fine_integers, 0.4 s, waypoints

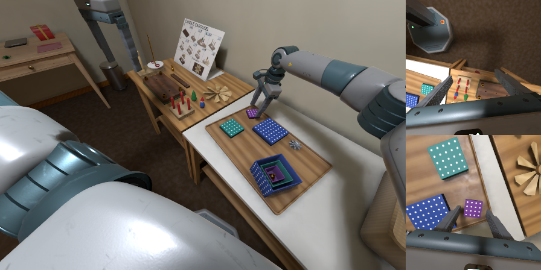R 725 81 52, 1 11 -99, 81 58 8, 77. L 401 532 306, 0 0 -100, 0 100 0, 128. Base. Camera 119 41 525, 53 31 -79, 51 -86 0
72513,8094,5249,-14078,-27611,-1645,7726,40095,53250,30644,2,-31396,19,12800,0,0,0

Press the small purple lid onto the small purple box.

72617,8199,4347,-14102,-27654,-1682,6926,40100,53258,30636,2,-31405,14,12800,1,1,1
